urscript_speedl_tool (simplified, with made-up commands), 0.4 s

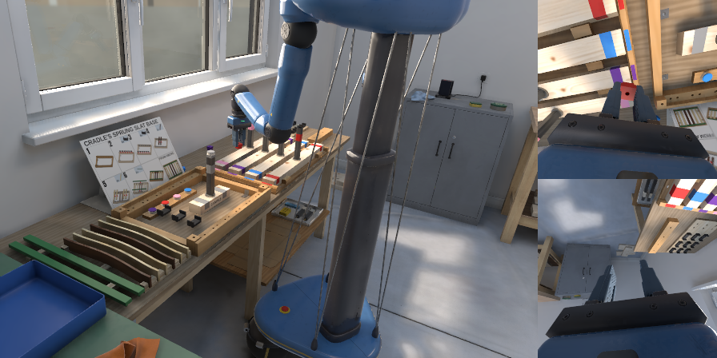R 526 428 2023, 9 81 57, -99 0 15, 44. L -90 619 1728, 1 100 0, -77 1 -63, 25. Base. Camera 790, 3 41 91, 100 -7 0

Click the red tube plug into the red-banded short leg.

right: speedl(in_tool([0.000, 0.000, 0.000, 0.00, 0.00, 0.00]), a=5)
right: rq_move(137)
left: speedl(in_tool([0.012, -0.238, -0.055, 0.01, -0.01, 0.79]), a=5)
left: rq_move(255)
set_base([0.000, 0.000, 0.000])
